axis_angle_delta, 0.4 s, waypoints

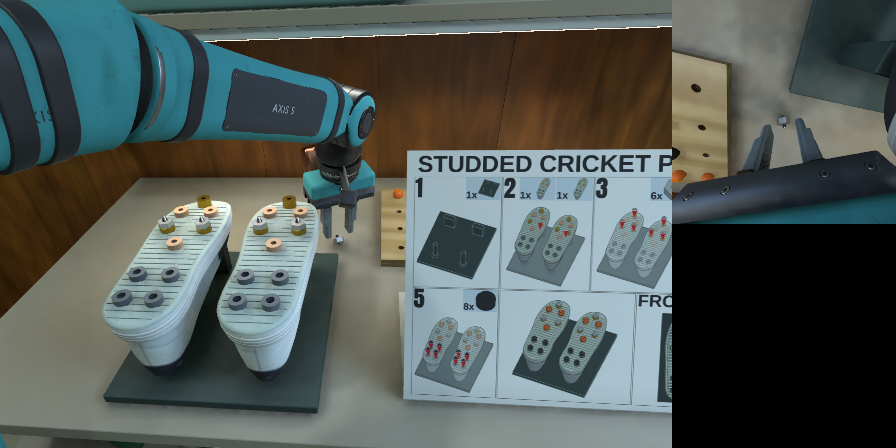R 552 -388 40, 15 2 -99, -16 99 0, 31. Base. Camera -83 -265 478, 82 -15 -55, -21 -98 -5

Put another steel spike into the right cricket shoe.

position: 0.4 0.0 -2.3; rotation: 0.15 -0.82 0.55 0.5
base: 0.0 0.0 0.0
